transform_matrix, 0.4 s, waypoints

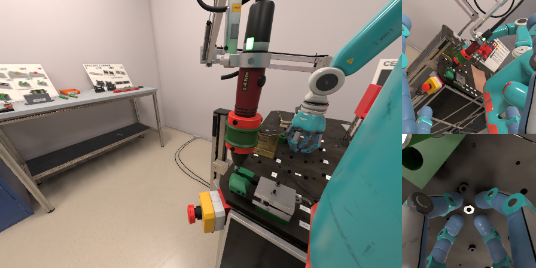R 170 -572 862, 0 0 -100, -96 27 0, 21, tips 0 -18 123, 17 0 123, 0 17 123, -17 0 123. L 382 178 1176, 0 -100 1, 0 1 100, 126, tips 0 73 123, 73 0 123, 0 -73 123, -73 0 123. Base. Head -46 28. Camera 140 -65 1116, 62 -64 -46, -72 -70 0
right matrix: -0.269 -0.963 -0.002 0.170 -0.963 0.269 -0.001 -0.572 0.001 0.002 -1.000 0.862; gripper: 0.021; thumb: 0.000 -0.018 0.123; index: 0.017 0.000 0.123; middle: 0.000 0.017 0.123; ring: -0.017 0.000 0.123
left matrix: 1.000 0.000 -0.003 0.382 -0.003 0.008 -1.000 0.178 0.000 1.000 0.008 1.176; gripper: 0.126; thumb: 0.000 0.073 0.123; index: 0.073 0.000 0.123; middle: 0.000 -0.073 0.123; ring: -0.073 0.000 0.123
base: 0.000 0.000 0.000
head: -0.799 0.480

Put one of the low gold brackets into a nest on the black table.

right matrix: -0.268 -0.963 -0.003 0.178 -0.963 0.268 0.000 -0.569 0.001 0.003 -1.000 0.862; gripper: 0.010; thumb: 0.000 -0.010 0.121; index: 0.008 0.000 0.120; middle: 0.000 0.008 0.120; ring: -0.008 0.000 0.120
left matrix: 1.000 0.000 -0.004 0.383 -0.004 0.008 -1.000 0.177 0.000 1.000 0.008 1.176
